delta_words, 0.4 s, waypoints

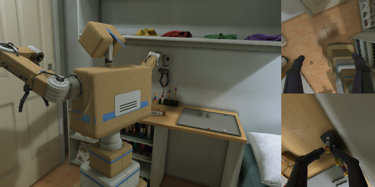R 229 348 1683, 0 100 -1, 84 0 55, 18, tips 0 -18 146, 0 17 146. L -592 385 1053, 0 100 0, 61 0 79, 126, tips 0 75 146, 0 -74 147. Base. Camera 521, 1 25 97, 100 -5 0

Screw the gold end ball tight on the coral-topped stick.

R right 0 ccw 6 open 3t500498500i500501500 L right 0 tipaway 0 B500500500
